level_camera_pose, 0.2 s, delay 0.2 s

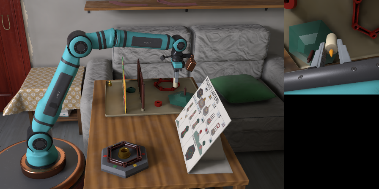R 205 810 1762, 0 100 0, -8 0 100, 26. Base. Camera 931, 0 46 89, 100 0 0
R551702690500600500492500600026 B500500500

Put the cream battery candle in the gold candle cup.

R539702665500600500492500600000
